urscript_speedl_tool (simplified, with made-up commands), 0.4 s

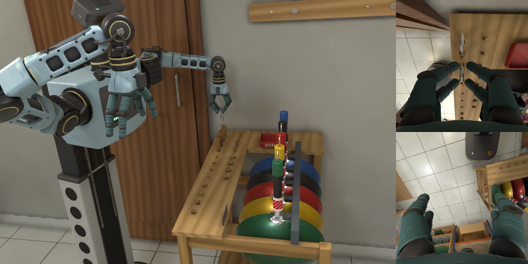R -188 353 890, 0 100 0, 46 0 89, 112, tips 19 -66 131, 19 66 131, -19 66 131, -19 -66 131. L 52 679 1780, 0 100 0, 97 0 -24, 12, tips 19 15 131, 19 -13 130, -19 -13 130, -19 13 130. Base. Camera 847, -3 40 91, 100 8 0

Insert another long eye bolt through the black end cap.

right: speedl(in_tool([0.000, 0.000, 0.000, 0.00, 0.00, 0.00]), a=5)
right: rq_move(0)
right: set_thumb([0.000, 0.000, 0.000])
right: set_index([0.000, 0.000, 0.000])
right: set_middle([0.000, 0.000, 0.000])
right: set_ring([0.000, 0.000, 0.000])
left: speedl(in_tool([0.000, 0.000, 0.002, 0.00, 0.00, 0.00]), a=5)
left: rq_move(224)
left: set_thumb([0.000, 0.006, 0.003])
left: set_index([0.000, -0.014, 0.005])
left: set_middle([0.000, -0.016, 0.005])
left: set_ring([0.000, 0.015, 0.005])
set_base([0.000, 0.000, 0.000])
